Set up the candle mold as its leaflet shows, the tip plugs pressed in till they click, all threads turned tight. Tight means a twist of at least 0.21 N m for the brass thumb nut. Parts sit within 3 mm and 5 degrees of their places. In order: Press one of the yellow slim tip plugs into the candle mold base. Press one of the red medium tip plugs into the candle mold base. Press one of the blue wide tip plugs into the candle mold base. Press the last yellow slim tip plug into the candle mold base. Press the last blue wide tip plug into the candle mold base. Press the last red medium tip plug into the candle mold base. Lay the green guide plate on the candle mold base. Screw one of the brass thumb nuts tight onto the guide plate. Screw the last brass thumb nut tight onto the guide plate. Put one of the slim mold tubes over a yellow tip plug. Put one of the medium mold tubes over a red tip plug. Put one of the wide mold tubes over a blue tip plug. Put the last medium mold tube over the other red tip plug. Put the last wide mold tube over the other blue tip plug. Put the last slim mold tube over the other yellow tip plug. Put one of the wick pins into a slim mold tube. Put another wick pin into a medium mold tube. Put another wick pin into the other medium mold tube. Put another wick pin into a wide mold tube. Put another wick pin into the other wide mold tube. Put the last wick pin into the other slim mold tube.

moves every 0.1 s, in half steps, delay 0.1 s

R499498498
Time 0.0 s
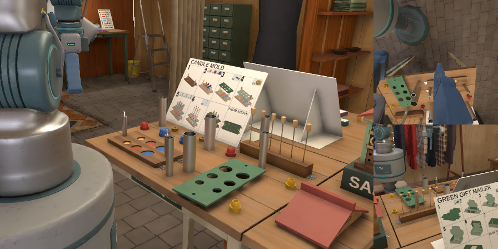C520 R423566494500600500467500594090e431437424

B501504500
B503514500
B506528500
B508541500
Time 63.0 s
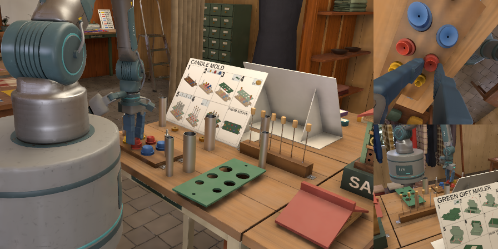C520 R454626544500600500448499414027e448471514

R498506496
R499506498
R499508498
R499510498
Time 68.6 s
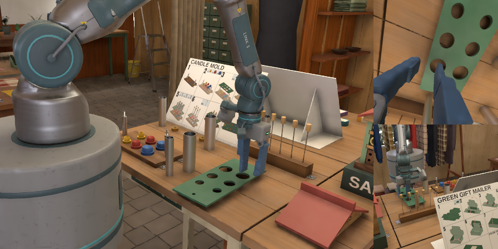C520 R547623493500600500425500566035e505475472

R503518497
R503524497500502500500
R501522497
R499524498
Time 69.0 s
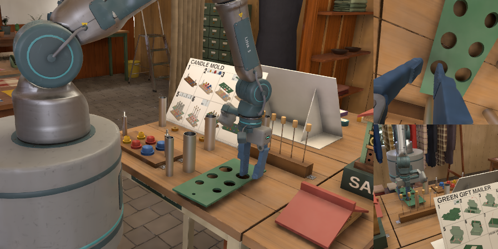C520 R547628493500600500426500567029e508479473

R499524498
R500518496
R503508492
R506500493
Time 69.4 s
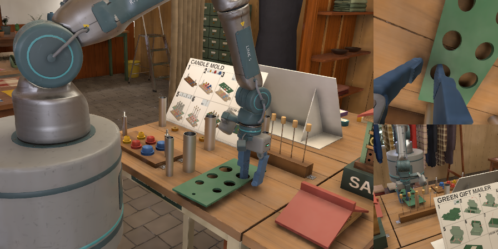C520 R548632492500600500426500567029e510482473

R506498493
hold
hold
R499498498
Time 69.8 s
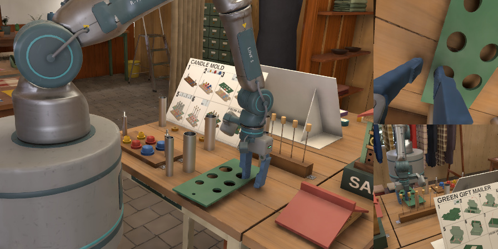C520 R549632491500600500426500567029e510483472

hold
R499498498500500500470
hold
hold
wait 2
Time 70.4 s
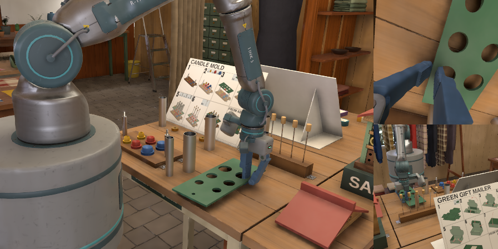C520 R549633491500600500426500567008e510483472

hold
R497494499
R497482499
R498466501
R500442500
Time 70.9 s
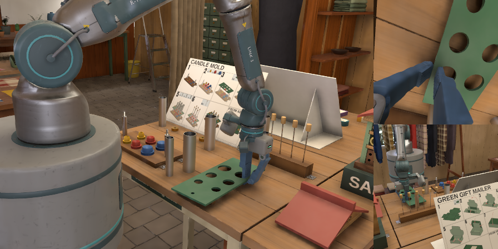C520 R549629491501600500426501567008e509480472

R496422500501502502500
R486404504501506502500
R474398511500514500500
R455406523498526501500
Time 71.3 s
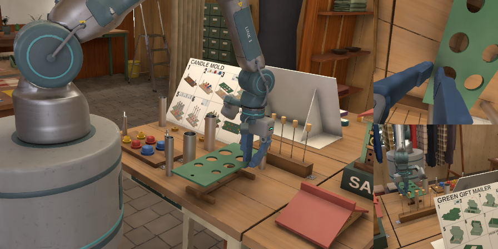C520 R547613492501600500428500570008e500466469

R437422535499536503500
R424442541499544503500
R418458543501548502500
R414474544501548502500
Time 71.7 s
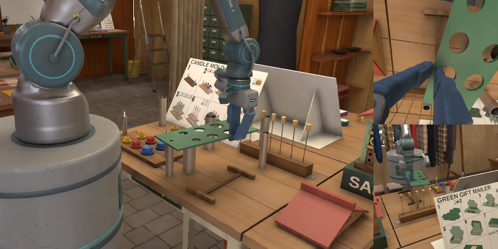C520 R531597501501600500456500590008e486454471

R414482544501550502500
R415488546501550502500
R415488546501548502500
R414488544501548502500
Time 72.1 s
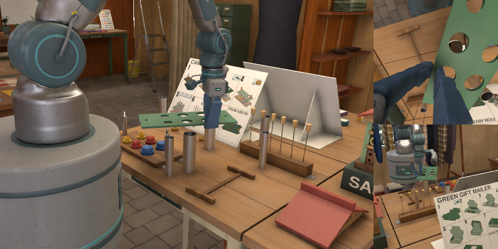C520 R515595510501600500487500599008e475450476

R414488544501550502500
R414492544501550502500
R416494544501550502500
R416498544501550502500
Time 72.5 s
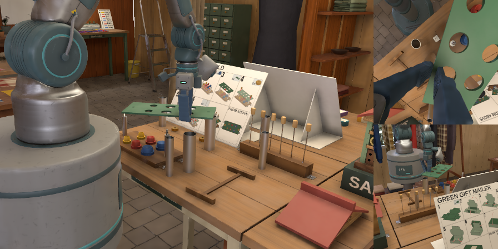C520 R497593519501600499525500597008e465448481

R416502544503550501500
R416510544502548499500
R420520542501546502500
R432532535501538502500
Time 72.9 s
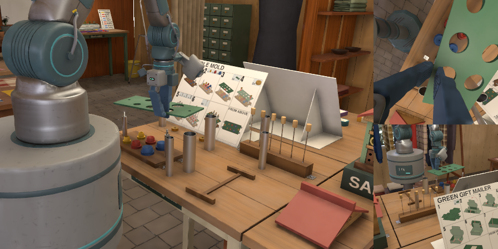C520 R477596530501600499562500579008e456449488

R450540525503530501500
R471538514503518501500
R489528505
R496514500
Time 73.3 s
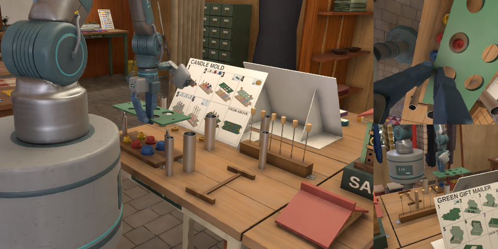C520 R470604534500600499573500569008e455454496

hold
hold
hold
R495496493
